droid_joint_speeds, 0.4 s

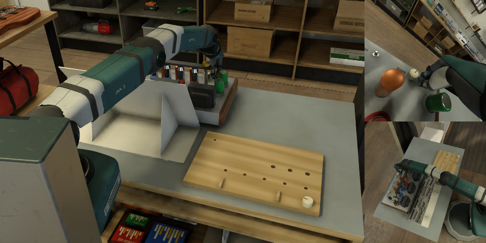R joints 21 80 28 34 0, 814 -275 87, 0 0 -100, 93 -35 0, 0, tips 15 42 124, 24 50 125, 6 50 125. Torso joints 668. Base. Camera -436 -345 767, 80 13 -59, 14 -99 -3

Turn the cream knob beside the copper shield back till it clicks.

[-0.01, -0.02, 0.03, -0.02, 0.01, 1.00, -0.001, -0.007, 0.002, 0.000, 0.000, 0.000, 0.001, 0.003, 0.001, 0.000, 0.000, 0.000, 0.000]
